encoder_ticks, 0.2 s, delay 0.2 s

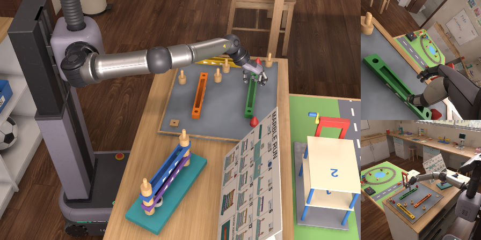R joints 102 9 62 49 -96 -56 60, 699 -48 906, 0 0 -100, 97 -23 0, 43, tips 13 11 105, 20 67 106, 5 67 105, -9 34 56. Torso joints 711. Base. Camera 436 -1287 1961, -2 70 -71, 100 -1 -3
3203,2154,2756,2605,953,1408,2733,43,13,11,105,20,67,106,5,67,105,-9,34,56,711,0,0,2048

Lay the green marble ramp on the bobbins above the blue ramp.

3172,2145,2735,2597,940,1440,2757,44,13,11,104,20,67,106,5,67,105,-9,34,56,711,0,0,2048
